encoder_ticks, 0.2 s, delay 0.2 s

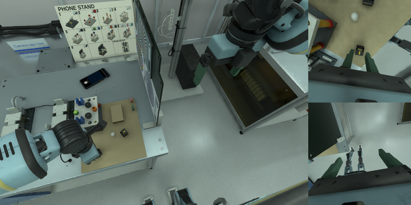R joints 108 39 -64 111 -75 115 -104, 394 -179 348, 0 0 -100, 0 -100 0, 110. L joints 100 56 -109 122 76 -73 -2, 367 250 54, 0 0 -100, -94 -33 0, 34. Torso joints 492. Base. Camera 195 80 655, 46 -18 -87, -30 -95 4
3278,2489,1319,3312,1190,3358,869,110,3184,2683,808,3439,2911,1222,2029,34,492,0,0,2048

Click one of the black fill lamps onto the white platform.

3277,2489,1319,3312,1190,3358,869,110,3173,2678,805,3434,2900,1230,2036,34,492,0,0,2048
